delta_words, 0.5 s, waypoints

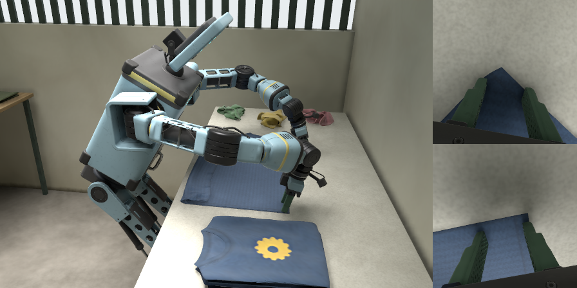R 241 722 1090, -25 97 4, -14 0 -99, 44. L 427 722 1559, 41 91 -4, -14 2 -99, 44. Base. Camera 1540, 0 41 91, 100 0 0

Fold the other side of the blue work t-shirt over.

R down 2 tipaway 0 L down 1 tipleft 1 B500500500
